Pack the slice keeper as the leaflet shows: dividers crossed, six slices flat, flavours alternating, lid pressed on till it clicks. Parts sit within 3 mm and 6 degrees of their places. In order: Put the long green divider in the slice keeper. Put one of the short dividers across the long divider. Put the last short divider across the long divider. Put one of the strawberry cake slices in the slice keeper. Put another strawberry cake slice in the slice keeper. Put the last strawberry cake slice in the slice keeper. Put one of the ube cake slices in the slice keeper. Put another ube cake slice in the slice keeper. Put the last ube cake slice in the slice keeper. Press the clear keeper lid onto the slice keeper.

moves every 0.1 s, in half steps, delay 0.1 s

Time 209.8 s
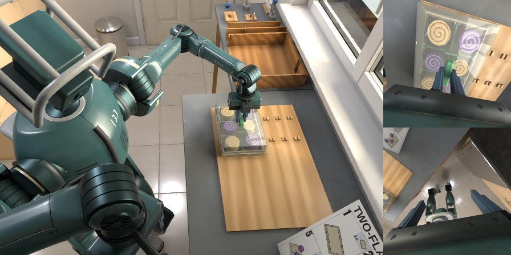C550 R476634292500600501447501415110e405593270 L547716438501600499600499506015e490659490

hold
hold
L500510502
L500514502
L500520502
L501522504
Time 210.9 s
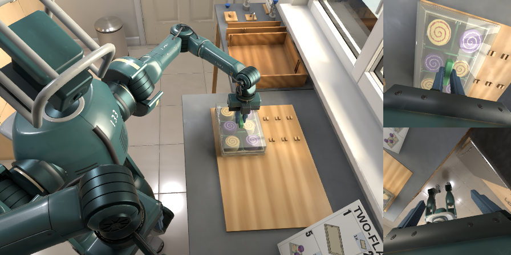C550 R476634292500600501447501415110e405594270 L547716438501600499600499506015e491658489

hold
hold
hold
hold
L500496498
L500500498500500500513
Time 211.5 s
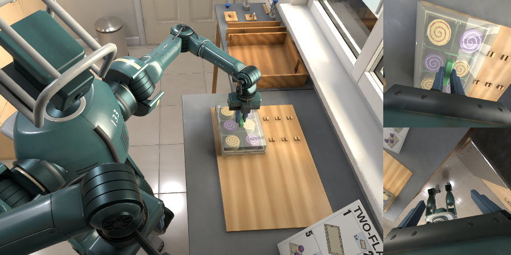C550 R476634292500600501447501415110e405593270 L547716439500600499600500506015e491658490

L500500498
hold
hold
L499498502
L498472500
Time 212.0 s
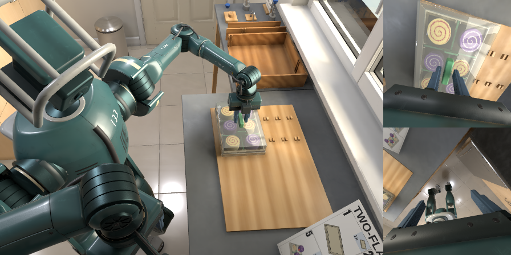C550 R476634292500600501447501415110e405593270 L547716438501600499600499506028e491658489

L498444499
L494420499
L489404499
L481400498
L475408498
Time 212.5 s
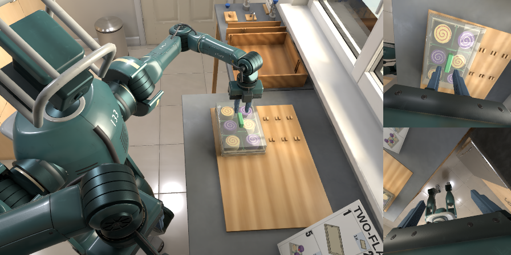C550 R476634292500600501447501415110e405593270 L546702438501600499600499506028e491658489

L481444498
hold
L500500500
hold
hold
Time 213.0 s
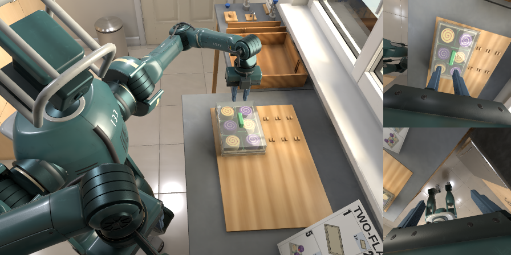C550 R476634292500600501447501415110e405593270 L542687438501600499600499506028e492657489

hold
hold
hold
hold
hold
